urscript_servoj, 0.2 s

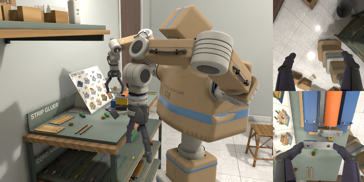R joints 28 128 -44 104 -68 30 -50, 161 -624 964, 1 1 -100, -74 67 0, 78, tips 0 -48 146, 0 47 147. L joints 125 27 -106 101 -84 29 -109, 391 219 995, 0 0 -100, 0 -100 0, 126, tips 0 75 146, 0 -74 147. Torso joints 443. Base. Camera 689 853 1354, -41 -88 -24, -91 42 -1
servoj([0.4851, 2.2286, -0.7675, 1.8233, -1.1927, 0.5188, -0.8718]) # right
rq_move(97) # right
set_thumb([0.000, -0.048, 0.146]) # right
set_index([0.000, 0.047, 0.147]) # right
servoj([2.1849, 0.4644, -1.8554, 1.7578, -1.4641, 0.5006, -1.8945]) # left
rq_move(0) # left
set_thumb([0.000, 0.075, 0.146]) # left
set_index([0.000, -0.074, 0.147]) # left
set_torso([0.443])
set_base([0.000, 0.000, 0.0000])

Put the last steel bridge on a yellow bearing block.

servoj([0.5204, 2.2888, -0.9184, 1.7088, -1.1714, 0.5757, -1.0636]) # right
rq_move(127) # right
set_thumb([0.000, -0.033, 0.145]) # right
set_index([0.000, 0.026, 0.145]) # right
set_base([0.000, 0.000, -0.0001])
